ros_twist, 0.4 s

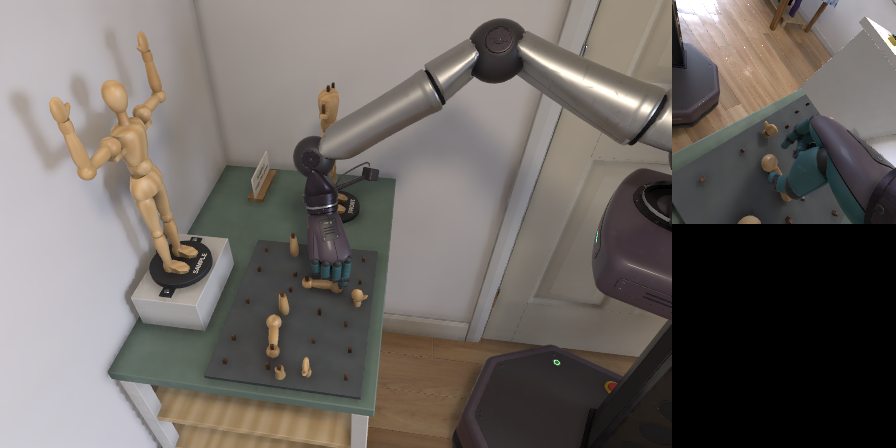R 554 258 67, 8 -8 -99, -74 66 -12, 24, tips 15 20 124, 15 74 126, 6 44 74, -10 40 66, -21 39 60. Camera 218 763 745, 41 -62 -67, -84 -55 -1

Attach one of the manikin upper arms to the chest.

twist: {linear: {x: 0.000, y: 0.001, z: -0.028}, angular: {x: 0.01, y: -0.02, z: 0.00}}
gripper: {position: 0.024}
thumb: {thumb_x: 0.000, thumb_y: 0.000, thumb_z: 0.000}
index: {index_x: 0.000, index_y: 0.000, index_z: 0.000}
middle: {middle_x: 0.000, middle_y: 0.000, middle_z: 0.000}
ring: {ring_x: 0.000, ring_y: 0.000, ring_z: 0.000}
little: {little_x: 0.000, little_y: 0.000, little_z: 0.000}
